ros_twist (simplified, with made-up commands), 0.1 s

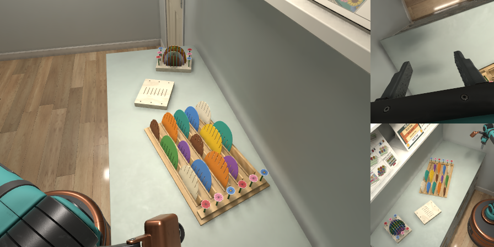R 492 -310 278, 0 1 -100, -8 100 1, 70. Base. Camera 636 -415 792, 7 70 -71, 100 -8 2

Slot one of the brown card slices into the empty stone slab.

twist: {linear: {x: 0.044, y: 0.224, z: -0.051}, angular: {x: 0.03, y: 0.00, z: 0.68}}
gripper: {position: 0.070}
cmd_vel: {linear: {x: 0.000, y: 0.000}, angular: {z: 0.00}}
